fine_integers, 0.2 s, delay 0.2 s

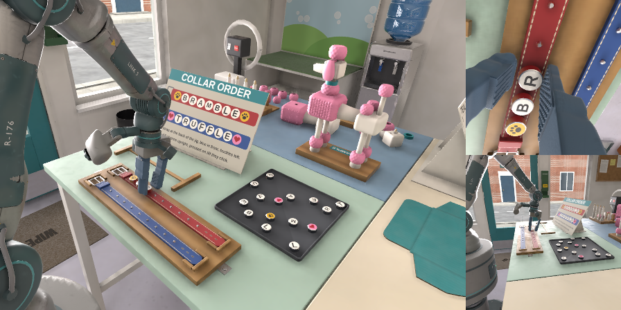R 418 180 855, -18 1 -98, -98 -1 18, 28. Base. Camera 44 -446 1370, 66 56 -50, 66 -75 4
41775,17991,85476,21359,-21209,-2021,2820,0,0,0

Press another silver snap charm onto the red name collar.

43740,15941,88399,19983,-22596,-2132,2820,-3,8,2
